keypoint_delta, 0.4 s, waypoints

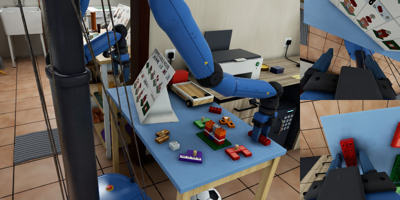R 507 613 885, 0 100 0, -87 0 -50, 52. L -138 458 1170, 0 100 0, 61 0 -79, 94. Base. Camera 631, 1 45 89, 100 -3 0

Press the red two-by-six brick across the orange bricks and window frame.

R500501500456500474545500526 L500500500 B500500500
